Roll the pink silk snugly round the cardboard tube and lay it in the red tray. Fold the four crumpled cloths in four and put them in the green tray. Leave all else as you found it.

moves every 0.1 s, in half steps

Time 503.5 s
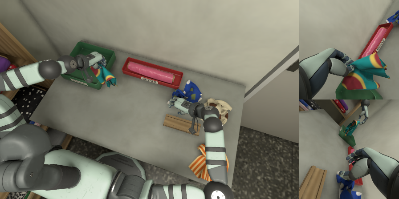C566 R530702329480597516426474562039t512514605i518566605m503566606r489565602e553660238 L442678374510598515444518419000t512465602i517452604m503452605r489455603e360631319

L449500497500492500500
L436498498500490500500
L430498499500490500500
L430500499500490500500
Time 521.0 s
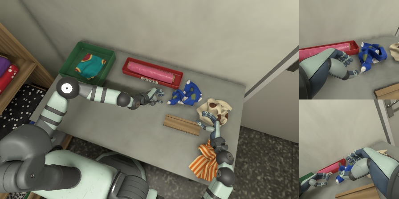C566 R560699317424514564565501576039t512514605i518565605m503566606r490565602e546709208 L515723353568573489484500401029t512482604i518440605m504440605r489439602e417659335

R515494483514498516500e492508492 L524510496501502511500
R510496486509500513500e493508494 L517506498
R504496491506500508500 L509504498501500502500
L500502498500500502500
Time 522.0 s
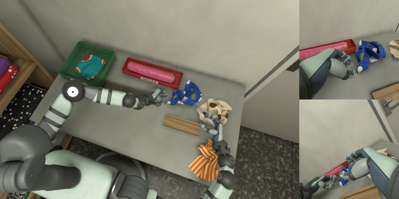C566 R563698314423500564564501577039t512514605i518566605m503566606r490565602e545711206 L520726353563576489483499401028t512481604i518440605m504440605r489440602e422661332

R494496499 L496498501
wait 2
Li500501500
L500502498
L503504497
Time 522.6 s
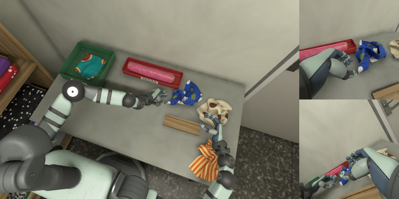C566 R563698314423500564564501577039t512514605i518566605m503566606r490565602e545711206 L519726353563576489483499401028t512481604i518440605m504440605r489440602e422661332

L505506497
L505508497
L505508497
L505506497
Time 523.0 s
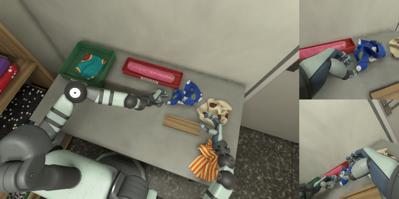C566 R563698314423500564564501577039t512514605i518566605m503566606r490565602e545711206 L521728352563576489483499401028t512481604i518441605m504440605r489440602e424663332

L505506497502500500500
L505506497
L505506497
L505506497t500499500r500501500
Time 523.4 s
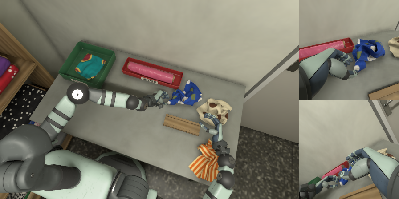C566 R563698314423500564564501577039t512514605i518566605m503566606r490565602e545711206 L523730352563577489483500401028t512481604i518441605m504440605r489440602e426664331

L505506497m500501500
L505506497
L505506497
L505506497
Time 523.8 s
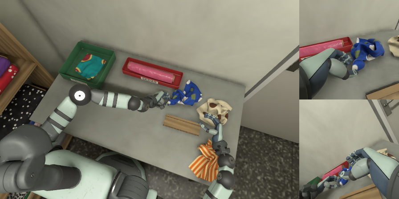C566 R563698314423500564564501577039t512514605i518566605m503566606r490565602e545711206 L525731352563577489483500401027t512480604i518441605m504441605r489441602e428666330

L505508497
L505508497
L505506497
L505506497
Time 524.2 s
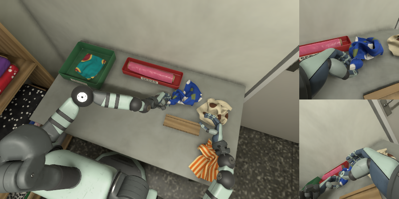C566 R563698314423500564564501577039t512514605i518566605m503566606r490565602e545711206 L526733351563577489483500401027t512480604i518441605m504441605r489441602e429667329

L504506499
hold
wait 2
Lt500498500i500502500m500502500r500503500
Lt500497500i500501500m500501500
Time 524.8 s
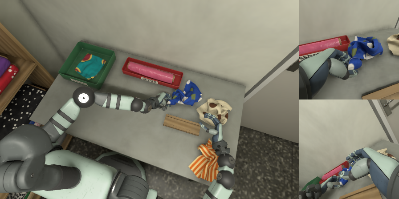C566 R563698314423500564564501577039t512514605i518566605m503566606r490565602e545711206 L527734351563577489483500401026t512480604i518441605m504442605r489441602e430668329

Lt500499500r500501500
Lt500499500r500501500
Lt500494499i500504500m500502500r500503500
Lt500498500i500502500
Li500502500
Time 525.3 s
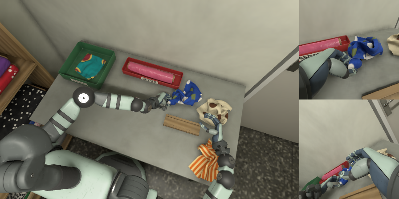C566 R563698314423500564564501577039t512514605i518566605m503566606r490565602e545711206 L527734351563577489483500401018t513475604i518444605m504444605r489445602e430668329

Lt500495499i500503499m500502500
Lt500499500i500502500
Lt500497500i500502500
Lt500502500i500499500r500501500
Lt500499500i500502500m500503500r500503500
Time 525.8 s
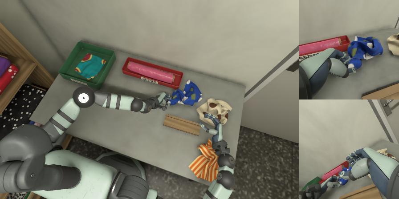C566 R563698314423500564564501577039t512514605i518566605m503566606r490565602e545711206 L527734351563577489483500401014t513473604i518447605m504446605r489446602e430668329

Lt500498500m500501500
Lt500501500i500499500r500501500
Lt500499500i500502500m500502500
Lt500496499i500503499
